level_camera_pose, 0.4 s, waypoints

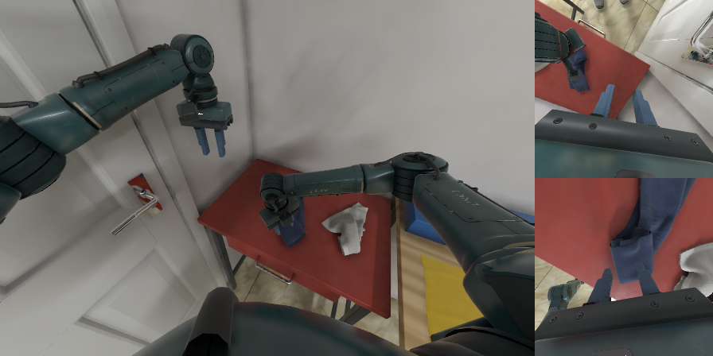R 56 519 354, 20 97 11, 84 -23 48, 42. L -140 255 406, 0 100 0, -98 0 22, 34. Base. Camera 1379, 0 65 76, 100 0 0
R514630339520597511584477548042 L465564352500600500402500522034 B500500500

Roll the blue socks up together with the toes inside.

R514639338526596514583471547042
